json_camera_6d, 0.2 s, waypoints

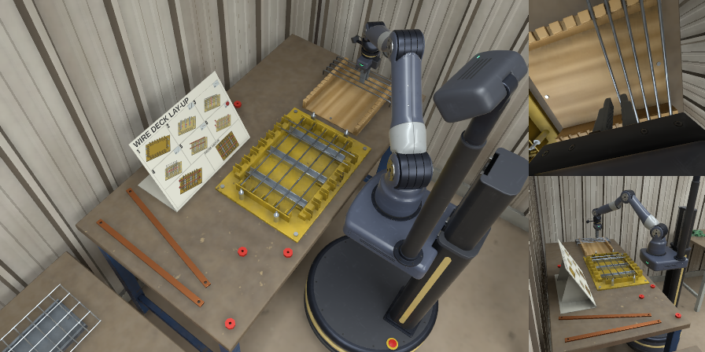R 401 -396 1857, 0 58 81, 60 -65 47, 16. Base. Camera 2220, 0 -58 -81
{"arm": {"position": [0.401, -0.396, 1.857], "rotation": [-0.800, -0.488, 0.350, 0.600, -0.649, 0.467], "gripper": 0.016}, "base": [0.000, 0.000, 0.000]}

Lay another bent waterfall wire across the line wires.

{"arm": {"position": [0.401, -0.390, 1.864], "rotation": [-0.800, -0.488, 0.350, 0.600, -0.650, 0.466], "gripper": 0.016}, "base": [0.000, 0.000, 0.000]}
